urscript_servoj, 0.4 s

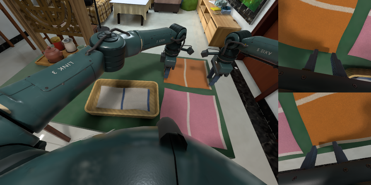R joints 88 33 -101 62 -86 80 -63, 586 -261 35, -1 -1 -100, 100 3 -1, 42. L joints 86 -11 -100 31 -85 82 -47, 584 -32 38, 0 0 -100, -100 -1 0, 34. Torso joints 286. Base. Head 12 52. Camera 103 16 457, 60 13 -79, 21 -98 0
servoj([1.5395, 0.5775, -1.7591, 1.0825, -1.5032, 1.3964, -1.0946]) # right
rq_move(158) # right
servoj([1.4968, -0.1909, -1.7367, 0.5391, -1.4761, 1.4334, -0.8266]) # left
rq_move(175) # left
set_torso([0.286])
set_base([0.000, 0.000, 0.0000])
set_head([0.2102, 0.9073])

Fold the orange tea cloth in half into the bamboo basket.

servoj([1.5363, 0.5777, -1.7599, 1.0814, -1.5053, 1.3917, -1.0951]) # right
servoj([1.4928, -0.2023, -1.7377, 0.5172, -1.4776, 1.4298, -0.8360]) # left
